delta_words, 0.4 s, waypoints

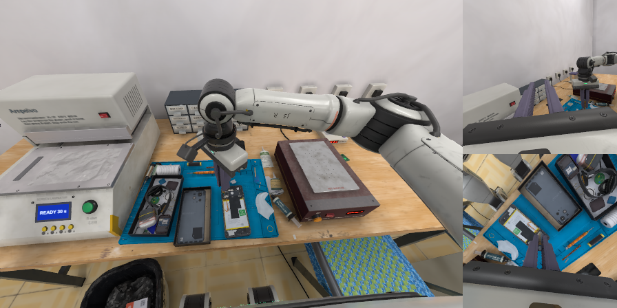R -24 388 254, 0 100 0, -66 0 75, 9. L -370 126 195, 62 -1 79, 79 0 -62, 24. Base. Head -5 46. Camera 480, 0 72 70, 100 0 0

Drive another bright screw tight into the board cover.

R down 3 cw 55 close 9 L right 0 B500500500
